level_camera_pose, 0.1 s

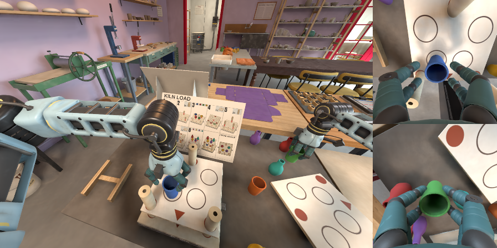R 500 460 358, 0 100 0, -57 0 -82, 26, tips 19 -22 130, 19 21 130, -19 21 130, -19 -22 130. L -52 368 187, 0 100 0, 96 0 -26, 55, tips 19 36 131, 19 -35 131, -19 -35 131, -19 35 131. Base. Camera 554, 0 63 77, 100 0 0
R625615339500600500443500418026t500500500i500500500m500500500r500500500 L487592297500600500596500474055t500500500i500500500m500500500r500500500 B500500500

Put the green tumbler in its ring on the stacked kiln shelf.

R620600339500600500443500418010t500511496i500484494m500484494r500517494 L482589307499600500597500476056i500499500
